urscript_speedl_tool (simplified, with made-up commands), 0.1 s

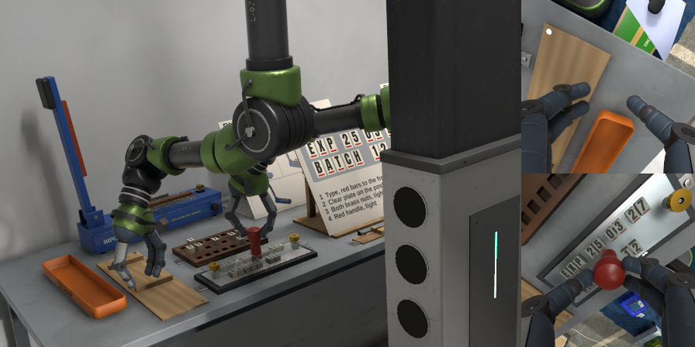R -62 515 1324, 0 100 0, 100 0 -2, 29, tips 0 -23 145, 12 23 146, -12 22 146. L -284 516 1132, 1 100 0, -57 0 -82, 40, tips 0 29 146, 12 -27 146, -12 -28 147. Base. Camera 605, -2 28 96, 100 9 0

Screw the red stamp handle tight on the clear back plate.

right: speedl(in_tool([0.000, 0.000, 0.000, 0.00, 0.00, -0.28]), a=5)
right: rq_move(199)
right: set_thumb([0.000, -0.050, 0.010])
right: set_index([0.000, 0.050, 0.010])
right: set_middle([0.000, 0.040, 0.010])
left: speedl(in_tool([0.000, 0.000, 0.000, 0.00, 0.00, 0.00]), a=5)
left: rq_move(175)
left: set_thumb([0.000, 0.000, 0.000])
left: set_index([0.000, 0.000, 0.000])
left: set_middle([0.000, 0.000, 0.000])
set_base([0.000, 0.000, 0.00])
